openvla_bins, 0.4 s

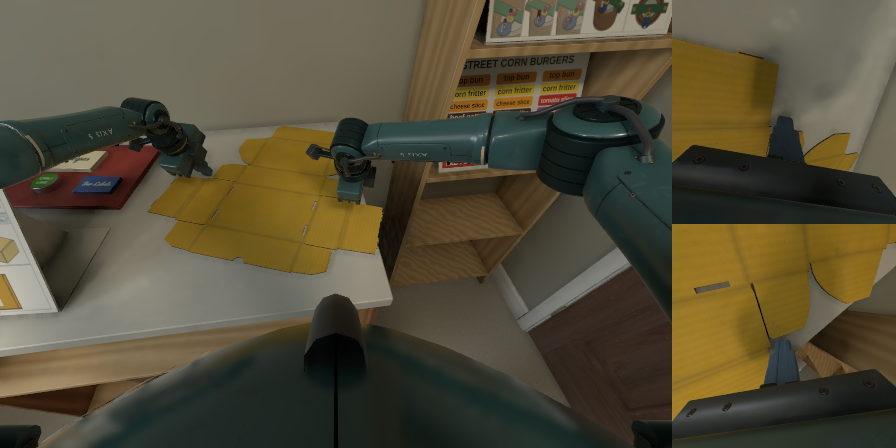R 44 -72 654, 9 31 95, 20 -94 29, 0. L -334 -137 709, 9 30 95, 20 -94 27, 0. Base. Head 0 50. Camera 470, 0 -64 -77

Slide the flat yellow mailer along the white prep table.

132 132 123 128 117 117 0 135 152 108 128 117 116 0 128 128 128 128 128
